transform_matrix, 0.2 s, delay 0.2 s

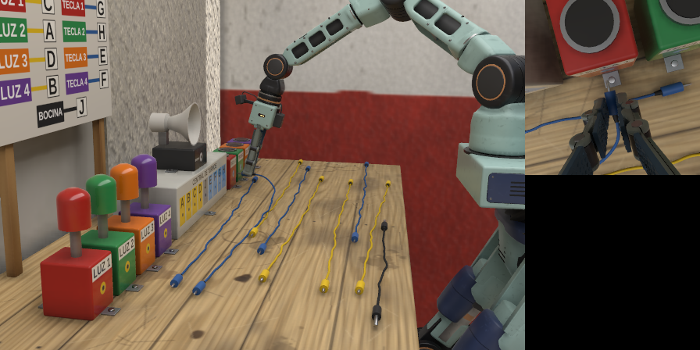R 609 -295 860, 26 0 -97, -5 -100 -1, 13. Base. Camera 353 1323 1205, 13 -97 -22, -99 -14 1
matrix: 0.964 -0.053 0.261 0.609 -0.055 -0.999 -0.003 -0.295 0.261 -0.011 -0.965 0.860; gripper: 0.013
base: 0.000 0.000 0.000

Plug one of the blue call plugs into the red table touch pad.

matrix: 0.966 -0.042 0.256 0.610 -0.043 -0.999 0.001 -0.299 0.256 -0.012 -0.967 0.859; gripper: 0.000
